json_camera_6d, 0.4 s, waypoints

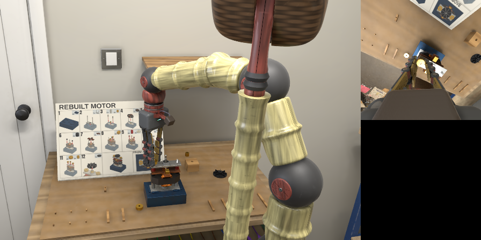R -92 129 1187, -3 92 39, 71 -26 66, 23. Base. Camera 766, 5 -92 -39
{"arm": {"position": [-0.092, 0.129, 1.187], "rotation": [-0.705, -0.300, 0.642, 0.708, -0.257, 0.658], "gripper": 0.023}, "base": [0.000, 0.000, 0.000]}

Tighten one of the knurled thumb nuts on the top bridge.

{"arm": {"position": [-0.092, 0.129, 1.186], "rotation": [0.190, -0.381, 0.905, 0.981, 0.107, -0.161], "gripper": 0.013}, "base": [0.000, 0.000, 0.000]}
